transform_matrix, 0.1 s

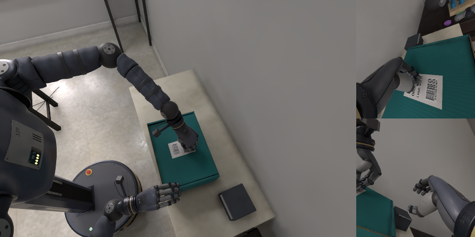R 504 -194 209, 88 -1 -47, 47 0 88, 44, tips 14 18 124, 21 76 126, 4 77 126, -13 78 122, -27 79 110. L 606 -27 133, -4 -7 -100, -60 80 -4, 0, tips 14 -42 122, 22 -51 126, 4 -50 125, -13 -51 122, -28 -53 109. Base. Camera 496 -300 950, 13 47 -88, 97 -26 0
right matrix: 0.004 0.470 0.883 0.504 1.000 0.003 -0.006 -0.194 -0.005 0.883 -0.470 0.209; gripper: 0.044; thumb: 0.014 0.018 0.124; index: 0.021 0.076 0.126; middle: 0.004 0.077 0.126; ring: -0.013 0.078 0.122; little: -0.027 0.079 0.110
left matrix: -0.803 -0.595 -0.036 0.606 -0.592 0.803 -0.074 -0.027 0.073 -0.038 -0.997 0.133; gripper: 0.000; thumb: 0.014 -0.042 0.122; index: 0.022 -0.051 0.126; middle: 0.004 -0.050 0.125; ring: -0.013 -0.051 0.122; little: -0.028 -0.053 0.109
base: 0.000 0.000 0.000

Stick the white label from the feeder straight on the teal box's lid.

right matrix: 0.006 0.469 0.883 0.504 1.000 0.003 -0.008 -0.194 -0.006 0.883 -0.469 0.209; thumb: 0.015 0.017 0.124; little: -0.027 0.079 0.109
left matrix: -0.803 -0.595 -0.033 0.615 -0.592 0.803 -0.073 -0.010 0.070 -0.040 -0.997 0.134; thumb: 0.014 -0.043 0.122; index: 0.021 -0.049 0.125
